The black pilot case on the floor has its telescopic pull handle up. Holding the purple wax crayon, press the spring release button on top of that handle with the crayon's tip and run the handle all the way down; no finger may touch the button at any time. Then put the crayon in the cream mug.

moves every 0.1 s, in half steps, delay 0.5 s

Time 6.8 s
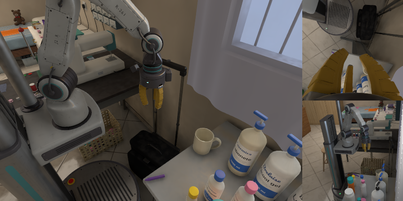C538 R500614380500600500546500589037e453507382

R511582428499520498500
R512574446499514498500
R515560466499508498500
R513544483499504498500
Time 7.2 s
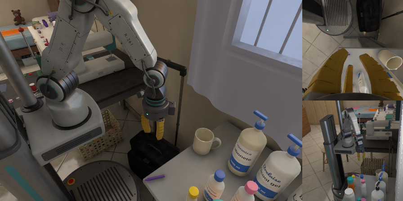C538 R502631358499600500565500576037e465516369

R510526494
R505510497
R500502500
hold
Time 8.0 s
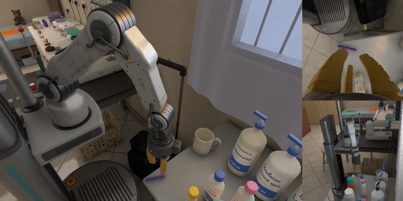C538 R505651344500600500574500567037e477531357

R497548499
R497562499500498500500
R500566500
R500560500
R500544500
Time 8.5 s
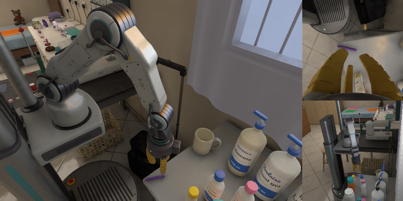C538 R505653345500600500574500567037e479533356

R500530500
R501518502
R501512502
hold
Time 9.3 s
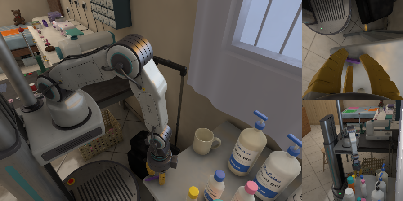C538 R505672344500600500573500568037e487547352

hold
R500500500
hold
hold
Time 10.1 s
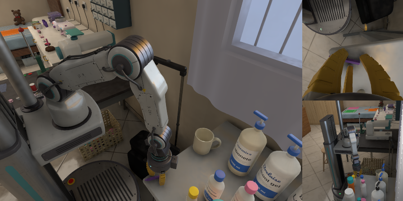C538 R505672344500600500573500568037e487547352

hold
hold
hold
hold
hold
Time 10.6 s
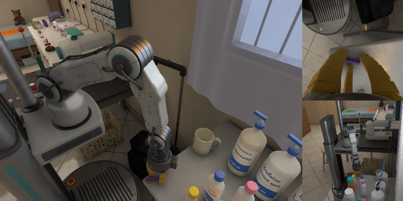C538 R505672344500600500573500568037e487548352

hold
hold
hold
R503506501500500500493
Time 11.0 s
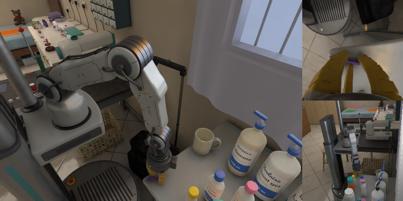C538 R504672344500600500573500568021e487548352

R503502501500500500504
R503486501
R502464503499500498500
R505436509498500497500
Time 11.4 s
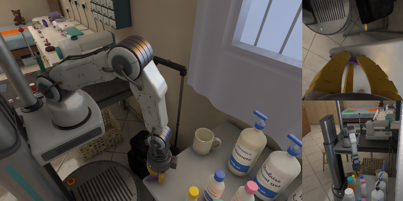C538 R504672344500600500573500568019e487548352

R509414515497498495500
R516398527496498489500
R523392538495498484500
R527394549493496481500
R531400556495494475500
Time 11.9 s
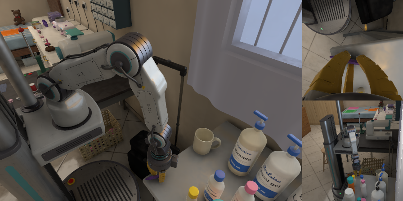C538 R505667345501600500573499568019e484541354

R536404565494494471500
R540408571496494470500
R540416579498492466500
R538420584500492465500
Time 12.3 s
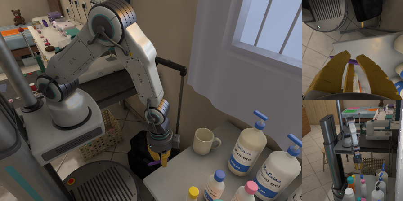C538 R509645351511599496572495569019e472522365

R537424590504490463500
R537428597506488464500
R534434601510488462500
R529436604512488462500
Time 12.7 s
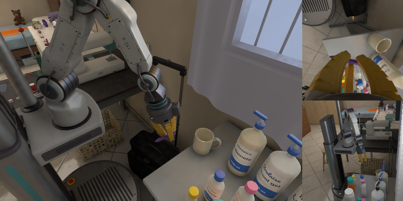C538 R516624364533594494566482573019e458510377

R525440608515486463500
R523444612517484462500
R516450614518482464500
R511452617522482466500
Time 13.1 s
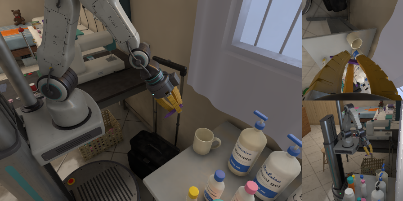C538 R524607383558582500553463577019e447505384

R505456618523480468500
R501462618524480470500
R493466621527478470500
R487472622527478470500
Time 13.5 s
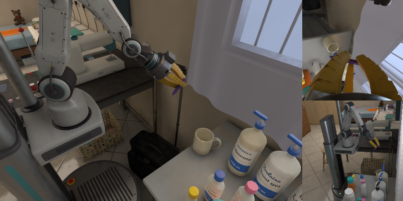C538 R529594405577562515531442576019e443503389

R480480619526476473500
R475486615524476478500
R473496600520480483500
R473506579516482488500
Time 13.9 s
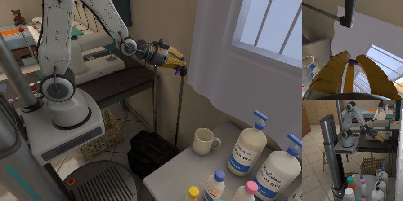C538 R529585429586538535506426567019e446505396

R475514557509486492500
R482516536505492497500
R491510517502496499500
hold
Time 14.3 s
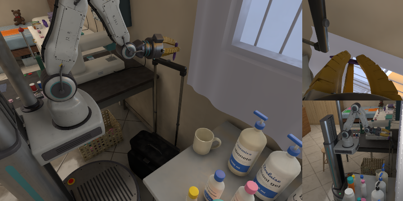C538 R525580453583515554482416551019e453511407

R500502500
R500502500500500500500
hold
R502502499
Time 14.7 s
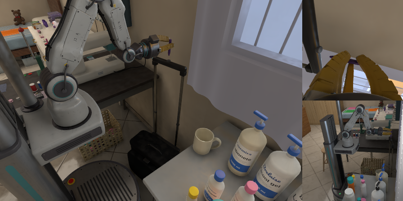C538 R520583464579507561474414543018e456515414

R507512503
R511522507
R509528507
R504528502
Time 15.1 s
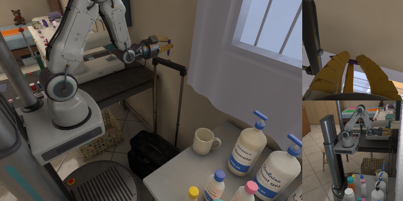C538 R520583464578507562474414543018e456515414

R502522499
R502516499
R501518497
R499520498
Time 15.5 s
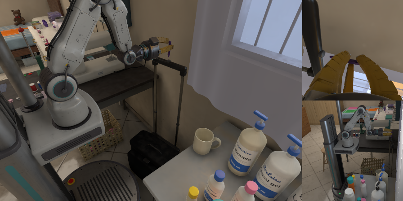C538 R521586465578507562474414543018e460519417

R500530500
R502542499
R502558499
R502570499
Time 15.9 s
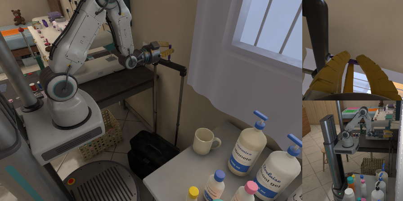C538 R521591466578507562473414543019e463522419

R502576499
R502576499
R500576500
R499574498
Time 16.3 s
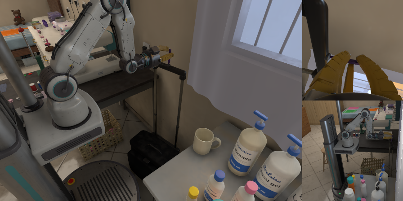C538 R521598466578507562473414543018e468530424

R499574498
R501576497
R502576499
R502576499
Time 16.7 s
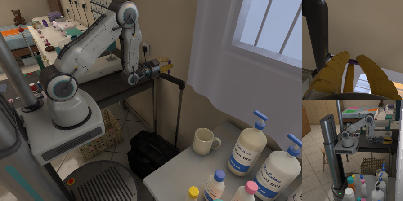C538 R521614466578507562473414543018e477546430

R499574498
R499574498
R499576498
R499576498
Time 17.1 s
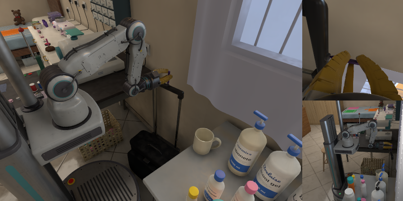C538 R521631466578507562473414543018e482563434

R500574500
R502574499
R501568497
R499560498
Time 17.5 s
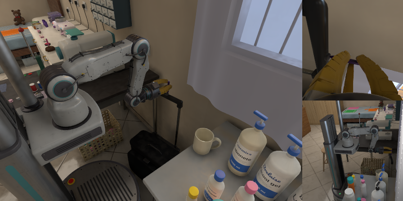C538 R521647466578506562473414543018e484580436

R499546498
R499532498
R499522498
R499516498
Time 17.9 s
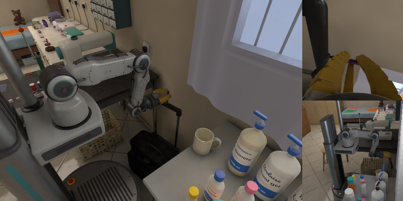C538 R521664466578506562473414543018e483596435

R500512500
R502508499
R502506499
hold
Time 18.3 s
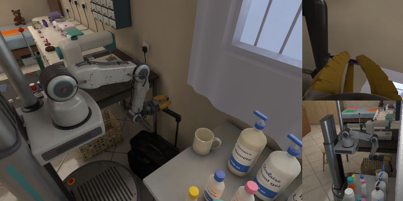C538 R521673466578507562473414543018e482604435

hold
R501486497
R502466496
R507442489499502503500
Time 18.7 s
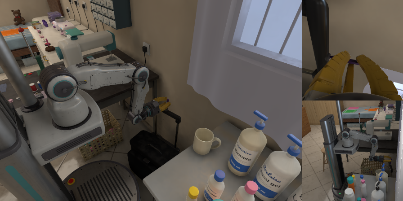C538 R521675466578507562473414543018e482605434

R514422480498504504500
R523410468495508508500
R532408456493512509500
R540412441493514511500
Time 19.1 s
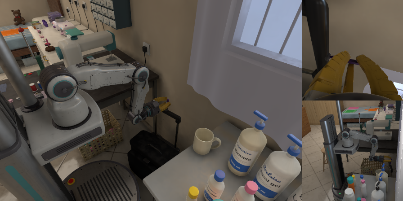C538 R521673465578507562474414543018e483602435

R544420429492518514500
R546428421491520517500
R547436414490520518500
R545446408491522520500
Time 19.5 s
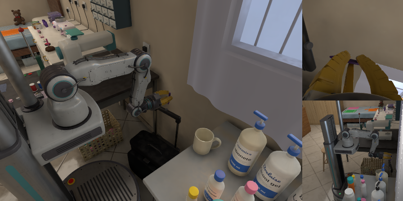C538 R525656460581513557480414547018e487580432

R545452403491522520500
R545460399492524521500
R543466396493524520500
R539474393493524520500
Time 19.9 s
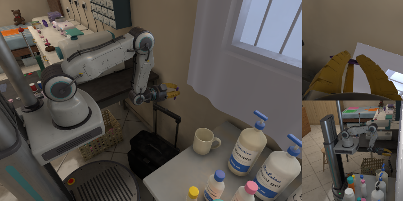C538 R534639445585525545496416554018e488554419

R537482390494524522500
R535490386496526521500
R532500386496524521500
R530510389498524520500
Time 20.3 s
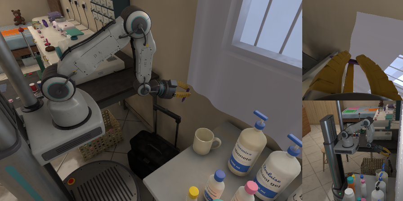C538 R544629425587541529518421558018e484537404

R526518396499522517500
R524524411498518513500
R518524429500514507500
R513522448500510504500
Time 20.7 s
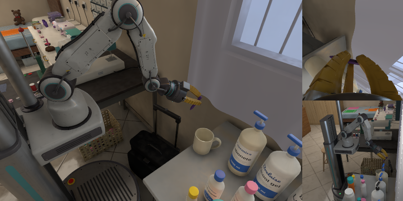C538 R551626402583555511540427556018e481529391

R510516466499506503500
R504510484
hold
R499498498500500500500
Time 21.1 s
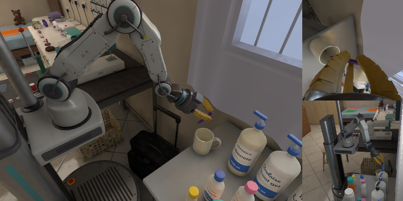C538 R557630382577564499556433549018e483531382

hold
R500502500
R500510500
R500522500
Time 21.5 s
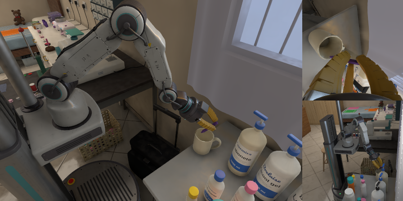C538 R559633376576565496559435547018e485533380

R500536500
R499546498
R502544499
R500538500
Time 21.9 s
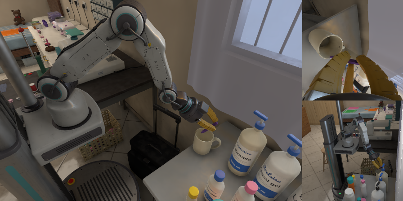C538 R559634376575565496559435547018e485534380

R500528500
R500518500
R498510501
hold
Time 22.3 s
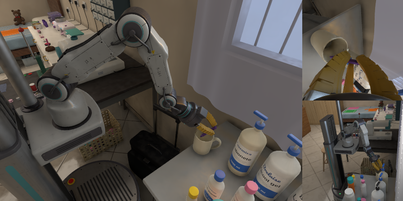C538 R559642376575566496559435547018e490540379

hold
hold
R500500500500500500510
R500500500500500500508
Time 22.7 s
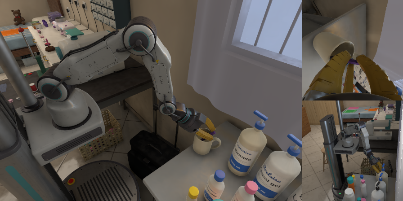C538 R559647376575565496559435547018e492544379

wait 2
R500490500501500502500
R500474500500500504500
R500450500502500511539
R497428499501500518500
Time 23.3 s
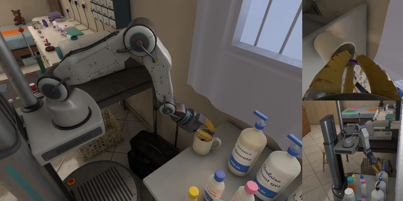C538 R559647376576565496559435547025e492544379

R498416501502500522500
R500414500501500525500
R498426501503500524500
R497448499501500518500
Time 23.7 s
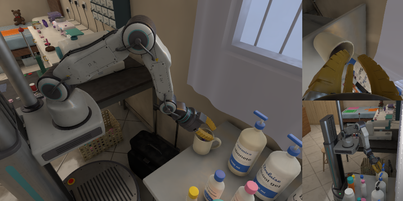C538 R559644376574567496561436547026e489539379

R498472501500500512500
R500488500
hold
R502500499500500500500
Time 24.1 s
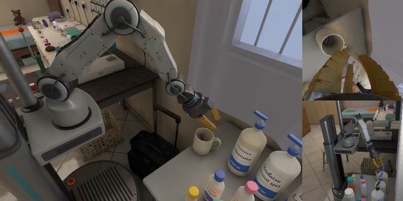C538 R559626376562578497570446546037e478525380

hold
hold
hold
hold
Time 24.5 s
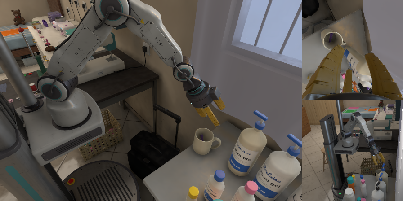C538 R558620376556583497574451546066e476523380

hold
hold
hold
hold
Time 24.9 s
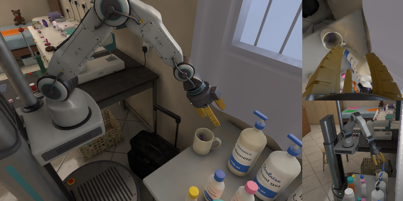C538 R558620376556583497574451546066e476523380

hold
hold
hold
hold
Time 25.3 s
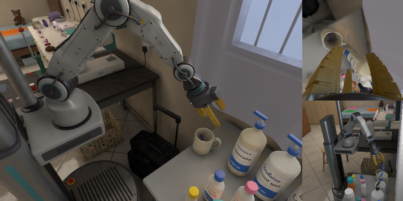C538 R558620376556583497574451546066e476523380

hold
hold
hold
hold
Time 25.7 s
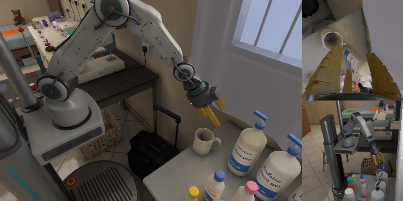C538 R558620376556583497574451546066e476524380

done
